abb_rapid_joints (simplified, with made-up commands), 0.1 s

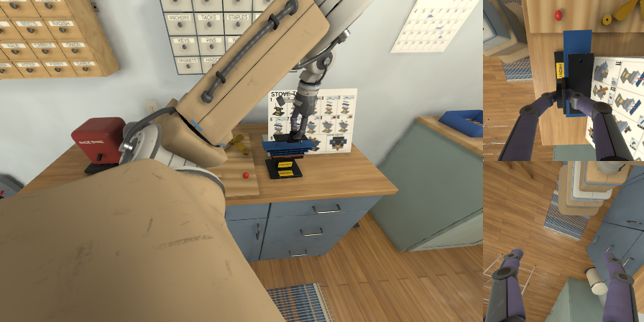R joints 134 26 -94 120 -83 41 94, 295 -182 255, 0 0 -100, 0 100 0, 126, tips 0 -74 146, 0 74 147. L joints 131 -3 125 81 62 45 84, 432 438 204, 0 3 -100, 33 95 2, 0, tips 0 9 145, 0 -6 146. Torso joints 539. Base. Head 65 42. Camera 55 77 520, 31 67 -67, 91 -42 0
T_ROB_R: MoveAbsJ [133.9,26.5,-94.0,119.9,-83.5,41.0,94.5], v10, fine, tool0;
T_ROB_R: g_MoveTo 126.1;
T_ROB_R: Set_thumb [0.0,-74.4,146.1];
T_ROB_R: Set_index [0.0,73.7,146.7];
T_ROB_L: MoveAbsJ [130.7,-2.8,125.3,80.6,62.5,44.9,84.3], v10, fine, tool0;
T_ROB_L: g_MoveTo 0.0;
T_ROB_L: Set_thumb [0.0,8.6,145.4];
T_ROB_L: Set_index [0.0,-6.3,145.9];
Set_torso [539.0];
Set_base [0.0,0.0,0.0];
Set_head [65.0,42.1];

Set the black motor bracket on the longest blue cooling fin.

T_ROB_R: Set_index [0.0,73.6,146.8];
T_ROB_L: MoveAbsJ [130.2,-2.9,125.3,80.7,62.2,44.4,84.1], v20, fine, tool0;
T_ROB_L: g_MoveTo 0.5;
T_ROB_L: Set_thumb [0.0,-15.6,131.1];
T_ROB_L: Set_index [0.0,26.4,123.9];
